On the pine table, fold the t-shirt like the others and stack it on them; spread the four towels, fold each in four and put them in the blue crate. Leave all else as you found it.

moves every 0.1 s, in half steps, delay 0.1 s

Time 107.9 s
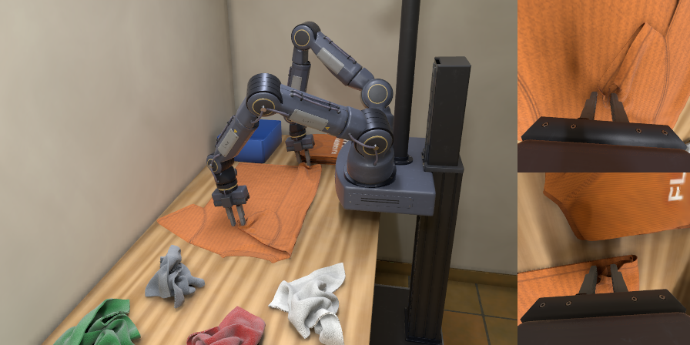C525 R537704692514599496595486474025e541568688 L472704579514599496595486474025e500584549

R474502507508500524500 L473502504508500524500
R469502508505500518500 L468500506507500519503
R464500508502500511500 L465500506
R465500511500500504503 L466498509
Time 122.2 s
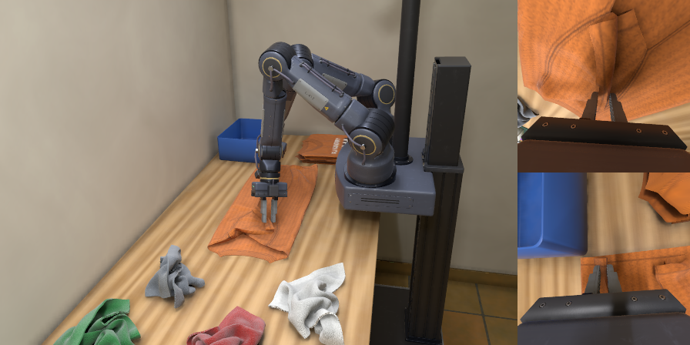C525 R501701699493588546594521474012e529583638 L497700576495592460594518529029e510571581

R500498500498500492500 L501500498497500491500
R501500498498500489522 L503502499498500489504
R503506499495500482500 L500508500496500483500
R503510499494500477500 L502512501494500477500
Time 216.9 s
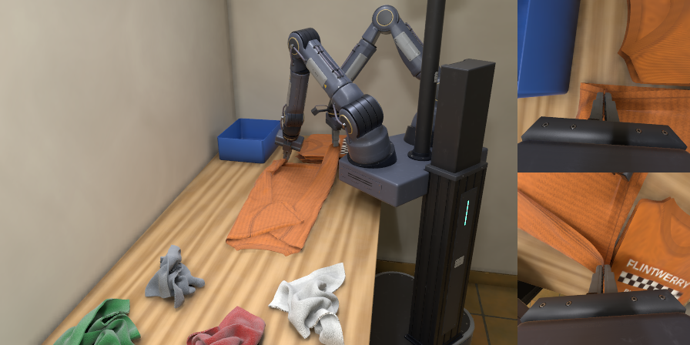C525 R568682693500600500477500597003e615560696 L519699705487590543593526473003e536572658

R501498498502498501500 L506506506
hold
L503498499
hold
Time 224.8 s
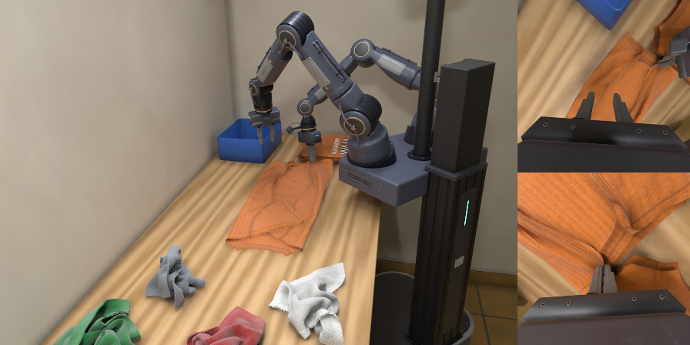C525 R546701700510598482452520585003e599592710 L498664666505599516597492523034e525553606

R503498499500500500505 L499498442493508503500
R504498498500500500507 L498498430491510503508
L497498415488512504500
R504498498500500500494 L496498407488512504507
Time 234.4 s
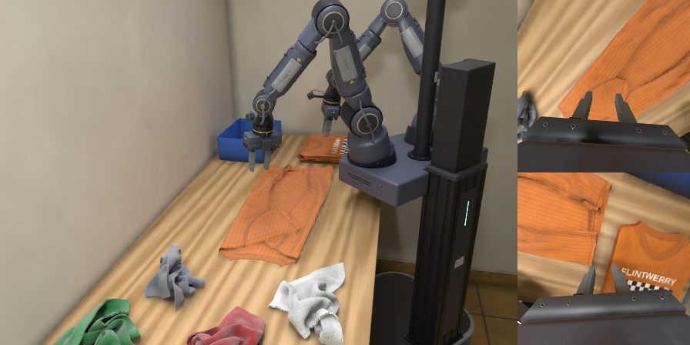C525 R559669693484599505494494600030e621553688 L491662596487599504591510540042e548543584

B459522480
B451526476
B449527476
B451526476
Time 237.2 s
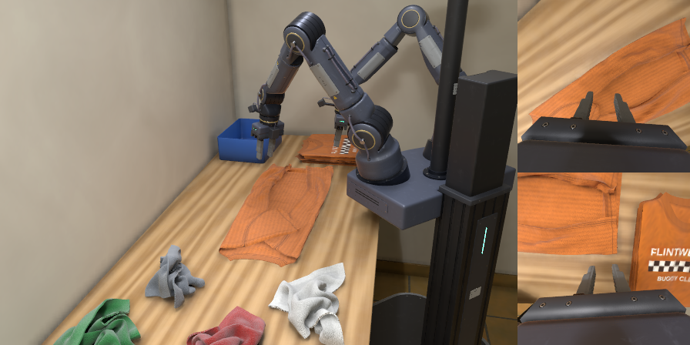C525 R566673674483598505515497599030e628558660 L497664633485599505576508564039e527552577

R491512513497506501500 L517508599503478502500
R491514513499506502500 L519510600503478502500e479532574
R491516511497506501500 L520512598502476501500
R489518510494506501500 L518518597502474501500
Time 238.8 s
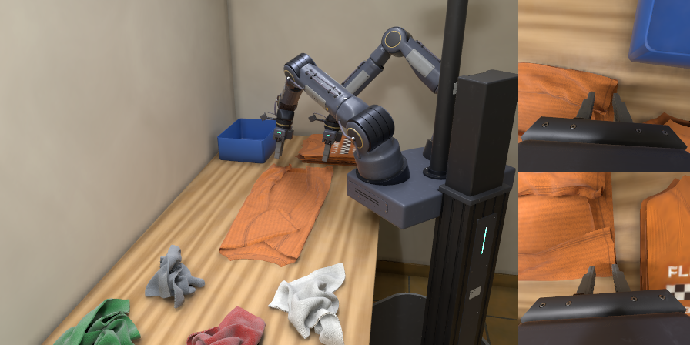C525 R557693681480598493527512595030e620577673 L509692695480598493527513595033e531590635

hold
hold
R502502501500500500503 L502502501
R503506502 L500506504502500501500
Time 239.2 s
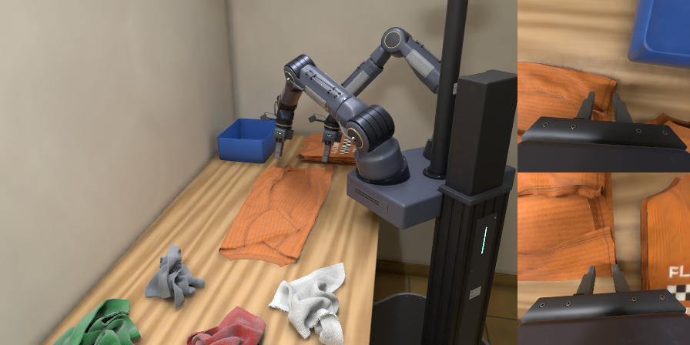C525 R557693681480598493527512595030e620577673 L509693695480598493527512595033e530590635

R506512506 L500512507
R506516506502500501505 L499514509502500501503
R506518506 L499518509
R507520504 L497520508500500500504
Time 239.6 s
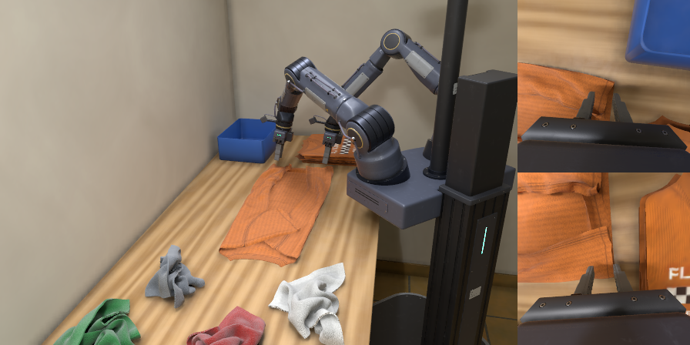C525 R558696683480598494527512596035e620579674 L509696697480598494527512596036e531594636

R506522506503500499500 L498522506
R505524503 L498522506503500499500
R502524501 L501524503e493524503
R502522501 L500522500e492526505
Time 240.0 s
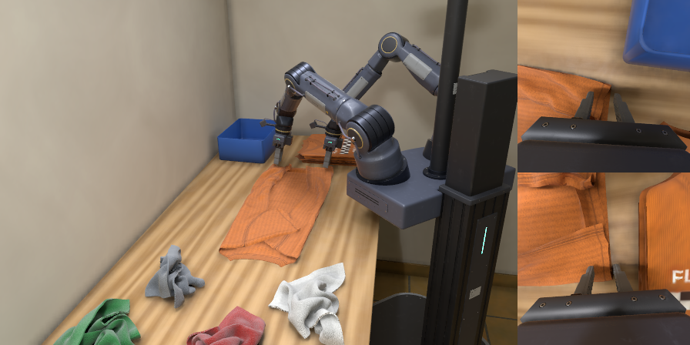C525 R558701684480598495527511596035e618582675 L508701698480598495527511596037e530598638

R503522499 L503522499
R503518499 L503518499
R503512499 L501512498
R501508498 L501508498
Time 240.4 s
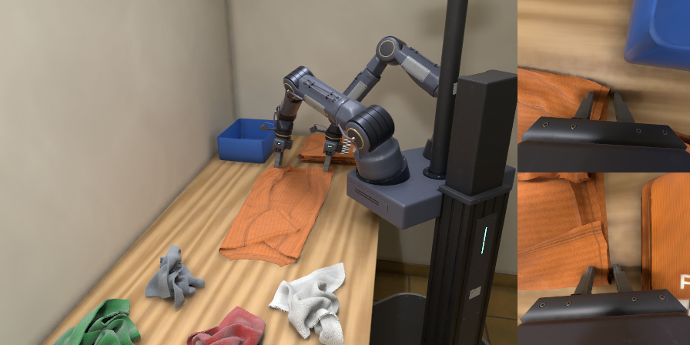C525 R558705684480598495527511596035e617585676 L508705698480598495527511596037e530601638

R501504498 L501504498
R501504498
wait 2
L501502498500500500497
hold
R501504498498500499496 L502502497500500500494
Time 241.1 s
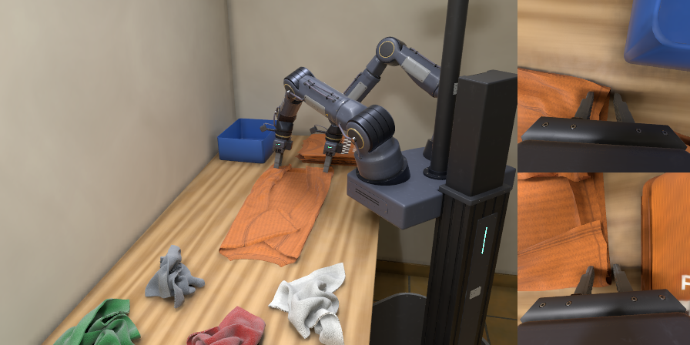C525 R558705684480598495527510596035e617585676 L508705698480598495527510596037e530602639

R500504496497500501500 L500502496497500501500
R500504496497500501492 L500502496497500501496
R500502493 L502502494497500501500
R500502493496500502497 L502502494497500501497
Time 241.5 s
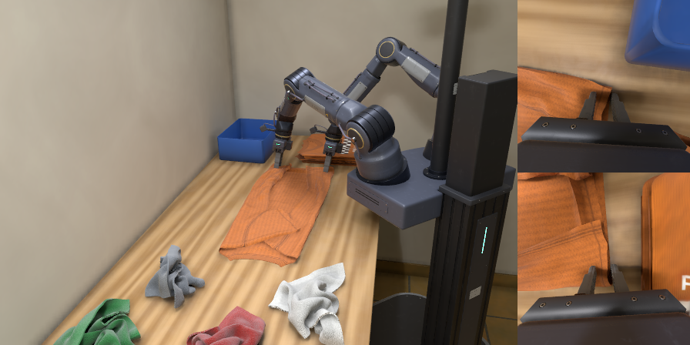C525 R558705684480598494527511596027e617586676 L508705698480598494527512596028e530602639

R499502490 L502502494
R500502493496500502496 L502502494497500501496
R499502490 L500502493497500501500
R499502490494500501496 L502502494497500501497
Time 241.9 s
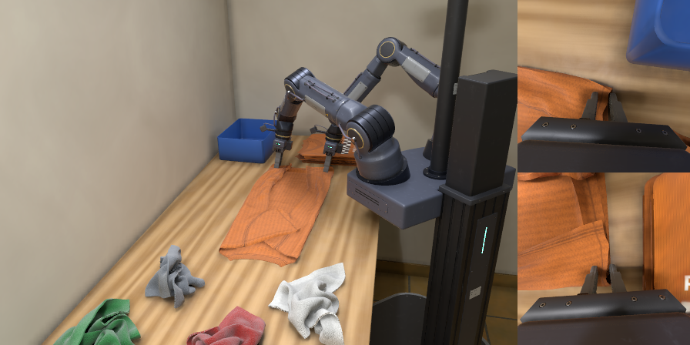C525 R558705683479598493527513595021e618586677 L508705697480598492527514595021e530602639

L500502493496500502500
R500502493494500501497 L500502493494500501497
R498502492493500503500 L500502493494500501500
R500502493492500502496 L500502493494500501496
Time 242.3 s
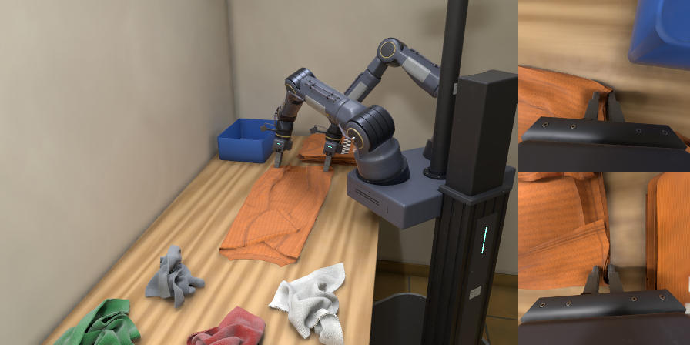C525 R558705682479597490527516595015e619587679 L508705697479597489527517595016e531603640

R499502490492498502500 L500502493493500503500
R500502493493500503494 L500502493492500502494
R498502492492500502494 L502502494492500502494
R500502496491500503500 L502502494492500502500
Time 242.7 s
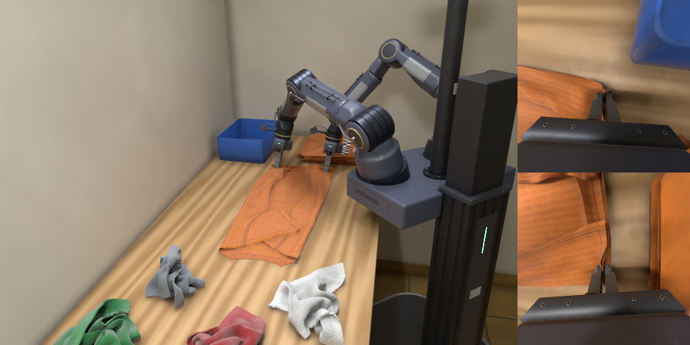C525 R557705681477596485527521594004e621589681 L507705696477596484527522594005e533605641

R500502496489500502500 L502502494489500502500
R502502494491500503500 L503502492491500503500
L502502494494500501500
hold
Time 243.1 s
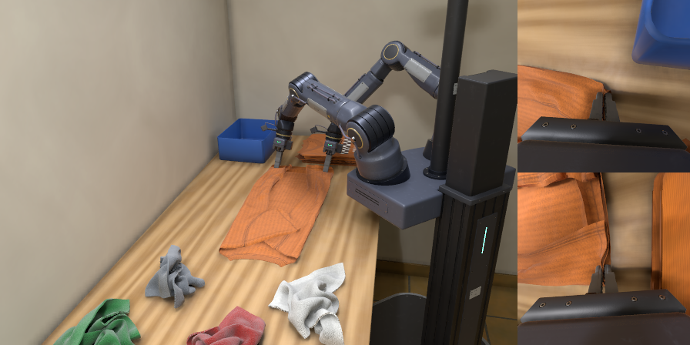C525 R557705681475594479526528592004e624592684 L507705695475595479526528592004e534607643

hold
hold
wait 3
R502490494 L502490494
R501478491 L500478493
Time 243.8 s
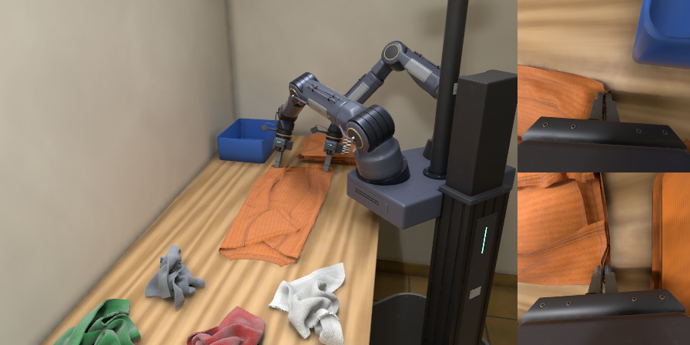C525 R557705681475594479526528592004e624591684 L507705695476595478526528592004e534607643

R500460493501500498500 L499460490503500499500
R498448492504500498500 L499448490504500500495
R498438489 L499438487504500500500
R498434484503500499500 L498434484503500499500
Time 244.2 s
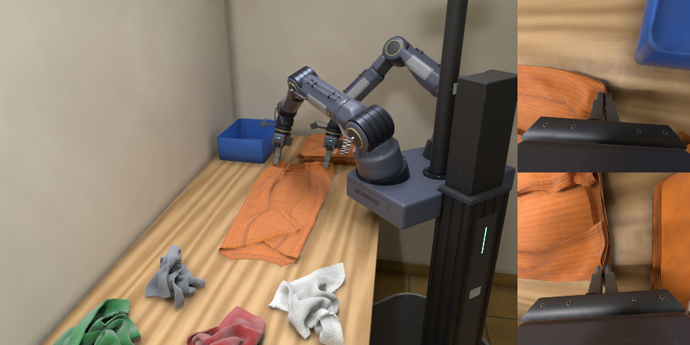C525 R557697679476595480526526593004e625583681 L507697693476595480526526593003e533597639

R498434484504500500500 L496432483504500498500
R496434481506500499500 L497432482504500498500
R497434479506500499500 L495434478506500499500
R496436476504500498500 L496436476506500499500e486452463
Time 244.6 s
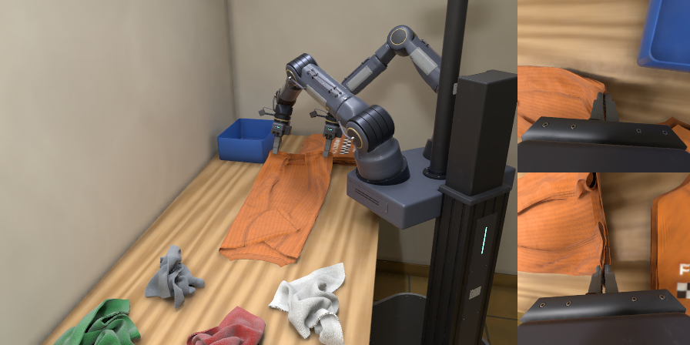C525 R556683676477596483527523593004e627573675 L506683690477596483527523593003e532585633

R496438473504500498500 L496438473506500499500
R492438471506500499500 L492438471504500498500
R493438470506500499500 L492438469504500498500
R494440468506500499500 L493440467506500499500
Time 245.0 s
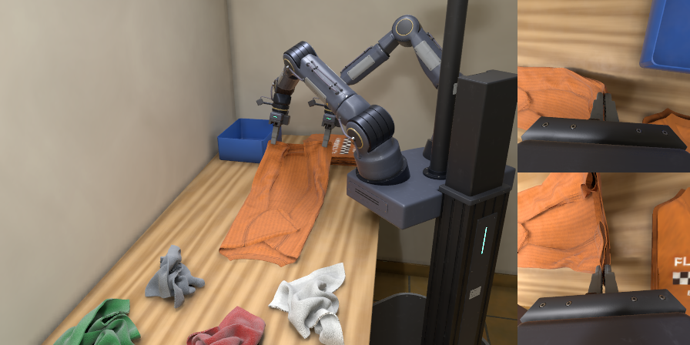C525 R555671671478596486527520594004e629564668 L504671685478597486527519594003e529575624

R494442465506500499500 L492440464506500499500
R494446465506500499500 L492444464
R494452468504500498500 L492450469503500499500
R495458471 L492458471503500499500
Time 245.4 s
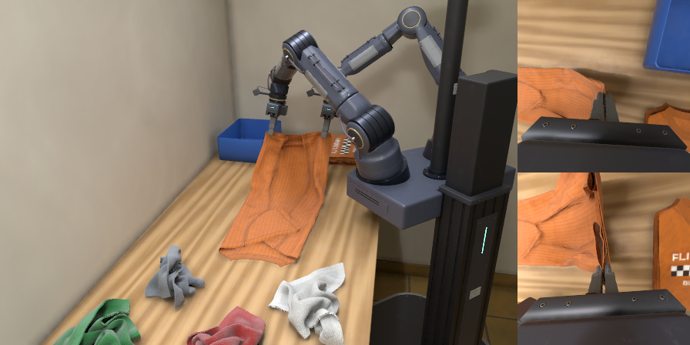C525 R553659664479597490527516595004e630557660 L502659678479597489528516595003e529566614

R496468476503500499500 L495468478503500499500
R497476482 L496478483503498499500
R499488490 L501488491
hold
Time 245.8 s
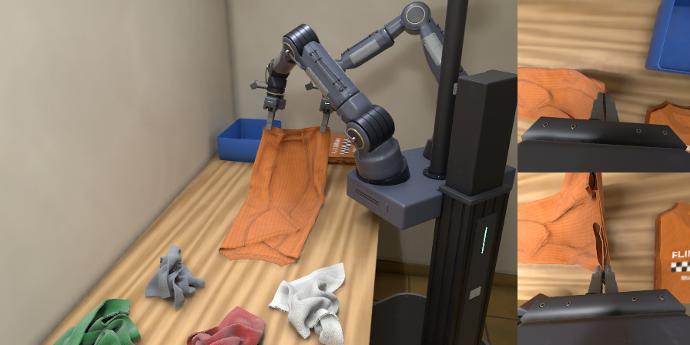C525 R552653659479597492527514595004e631555657 L501653674480598491527514595003e529562610

hold
hold
hold
R504498498
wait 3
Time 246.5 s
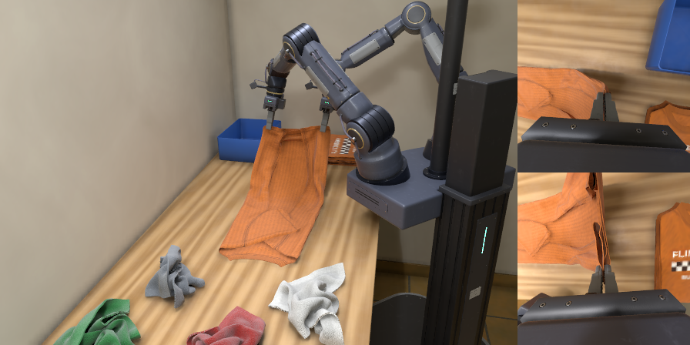C525 R552653659479597491527514595004e631555657 L501653674480597491527514595003e529562610

B499502500
B494506500
B487512500
B479520500
B472527500
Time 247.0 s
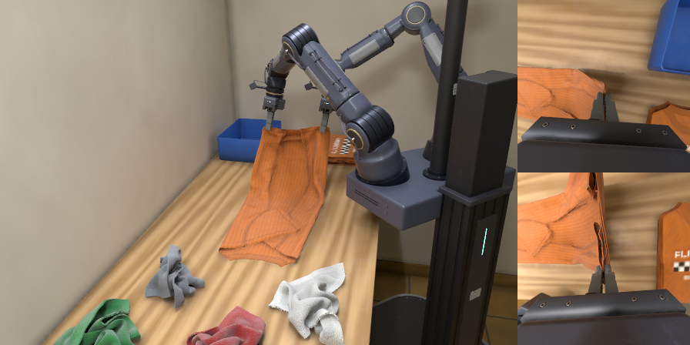C525 R551653655479597491527515595004e629555650 L500653670479597491527515595003e527562603

B465532500
B460537500
L501498498 B456542499
B453545499
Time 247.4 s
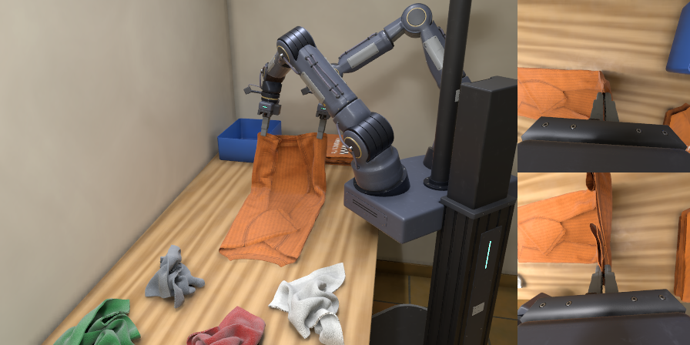C525 R545653635479597491527514595004e623555630 L494653650479597491527514595003e521562583

B450548500
B448549500
B447550500
B447550500
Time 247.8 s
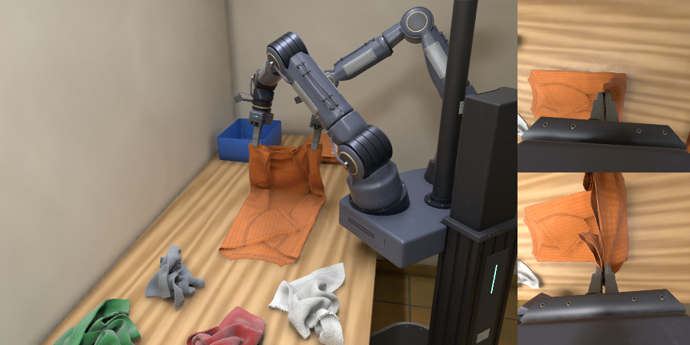C525 R537653608479597491527514595004e615555601 L486653623479597491527514595003e513562554

B451547500
B452546499
B456542499
B460538500
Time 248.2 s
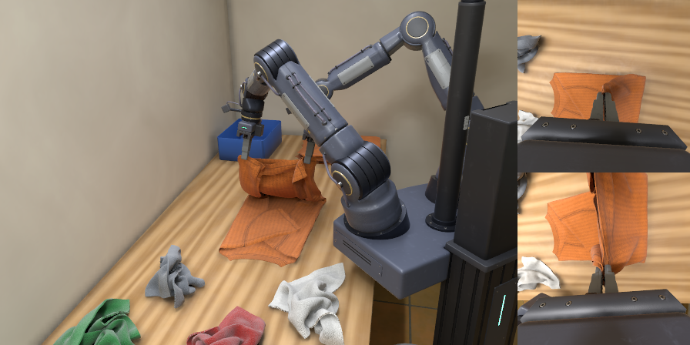C525 R529653581479597491528514595004e607555575 L478653595480598491527514595003e505562528

B465533501
B471528500
B478521500
B486514500
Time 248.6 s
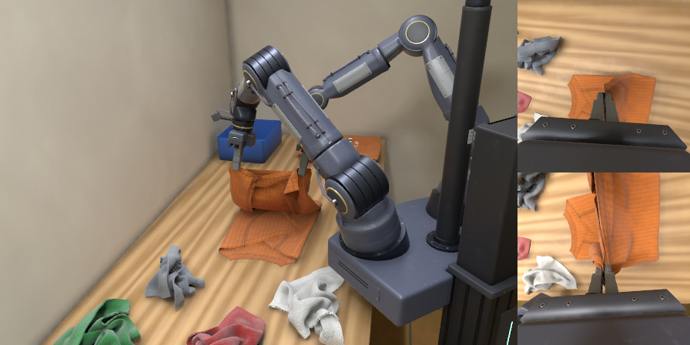C525 R523653562479597492528514595004e602555559 L473653577480598492527514595003e500562512

B493507500
hold
hold
hold
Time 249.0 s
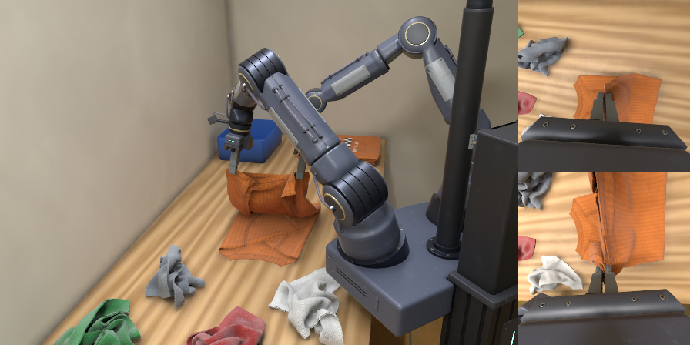C525 R522653559479597491528514595004e601555557 L472653574480597491527514595003e500562510

hold
hold
hold
hold
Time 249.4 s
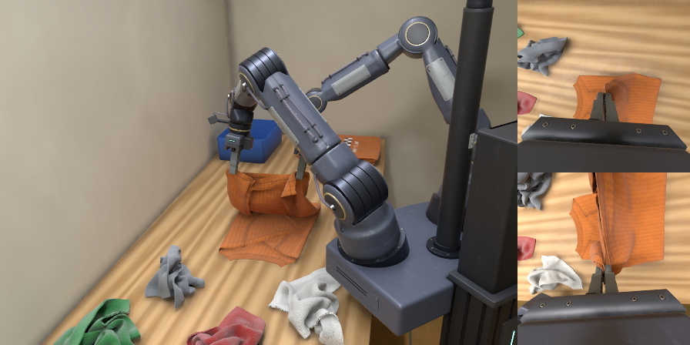C525 R522653559479597491528514595004e601555557 L472653574480597491527514595003e500562510

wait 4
R499502490503500499500 L499502490504500500500
R497508479508500498500 L497508479508500498500
R494514468511500498500 L493514467512500496500
R492520461514500497500 L492518461516500494500
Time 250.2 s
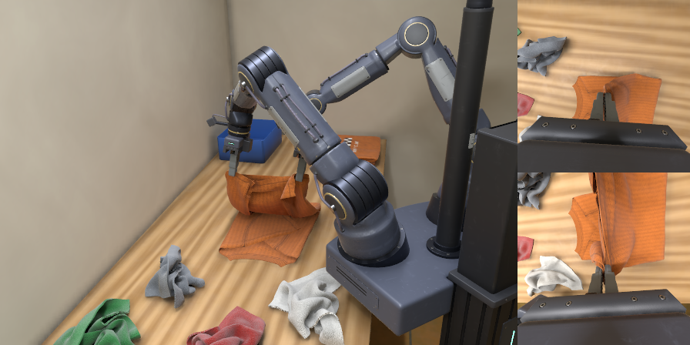C525 R521655556480598496528510596004e599554553 L471655570481598496527509596003e499560505

R491526459518500495500 L489524457520500494500
R489530455519500493500 L489530455522500495500
R488534456520500494500 L489534455522500495500
R490536460519500496500 L491536459523500494500
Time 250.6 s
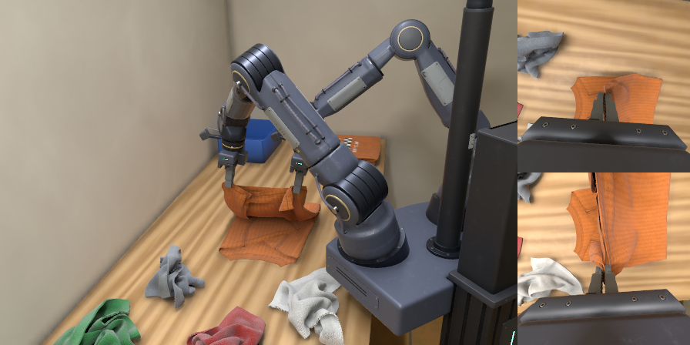C525 R518661547484598508528496596004e589555541 L468661561485598511527494596003e496558494

R492540461517500492500 L492540461522500492500
R492544464515500491500 L492544464520500494500
R492548469514500490500 L492548469519500496500
R492552471512502489500 L492550471519500496500
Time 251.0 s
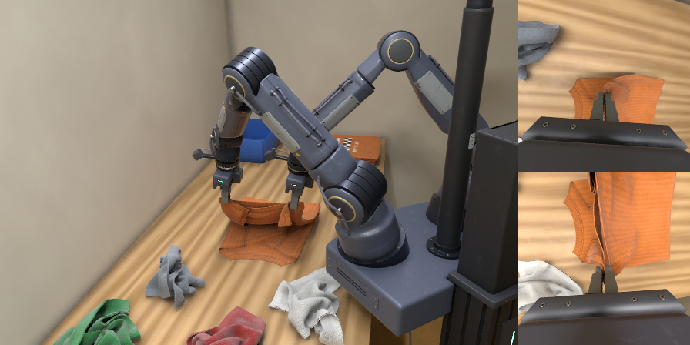C525 R516671540491598519527484595004e579560530 L465671554489596525527479594003e491559487

R493552474512502489500 L493550474518500495500
R495554475512502489500 L496552476518500495500
R497552479512500489500 L497554479518500495500
R497556482513500491500 L497556482519500496500
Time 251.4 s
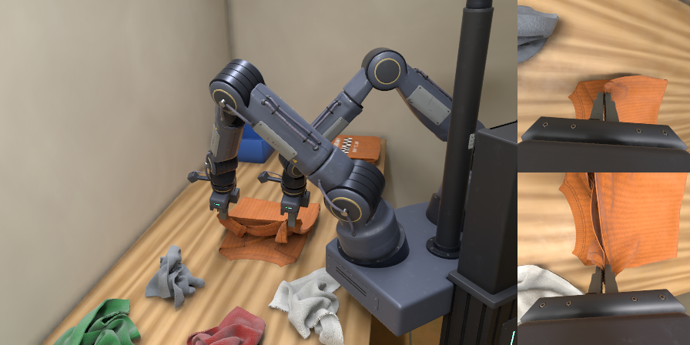C525 R515682535499596528526474593004e570569521 L464682549493593537526466590003e484565483

R497556486514500493500 L497556486520500494500
R499556487515500495500 L499554487520500494500
R499548490512500496500 L498548489519500496500
R500542493510500499500 L500540493517500496500
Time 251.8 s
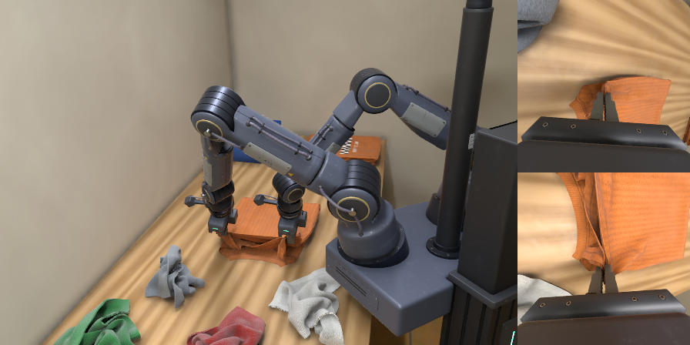C525 R514693532504593537525463590004e563579513 L463693547496587549524453585003e474578474

R500532496507500500500 L501530498513500499500
R501522498506500499500 L501522498508500498500
R503510499 L503512499
hold
